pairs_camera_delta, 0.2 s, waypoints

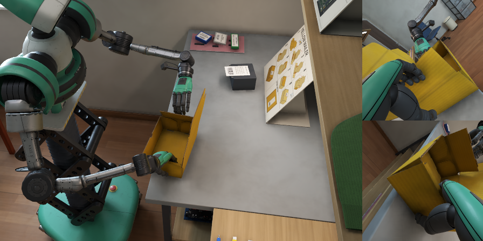R -56 201 1492, 39 65 66, 14 -74 65, 4, tips 16 40 123, 21 60 125, 4 58 125, -12 59 121, -27 58 109. L -3 -45 1615, 7 95 32, 28 -33 90, 64, tips 15 -6 124, 21 -84 125, 4 -87 125, -12 -88 122, -28 -89 109. Base. Camera 2000, -1 -72 -70

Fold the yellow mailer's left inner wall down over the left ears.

R: position x=+0 y=+0 z=+1 rotation rx=+0.2 ry=+0.1 rz=-0.1 grip=-4 thumb thumb_x=+2 thumb_y=+20 thumb_z=-8 index index_x=-1 index_y=-12 index_z=-4 middle middle_x=+1 middle_y=-8 middle_z=-4 ring ring_x=+0 ring_y=+0 ring_z=+0 little little_x=+0 little_y=+1 little_z=+0 | L: position x=-4 y=+30 z=-2 rotation rx=-6.2 ry=-0.2 rz=+1.7 grip=+2 index index_x=+0 index_y=-4 index_z=+0 middle middle_x=+0 middle_y=+0 middle_z=+0 ring ring_x=+0 ring_y=+0 ring_z=+0 little little_x=+0 little_y=+0 little_z=+0 | base forward=+0 left=+0 turn_left=+0.0
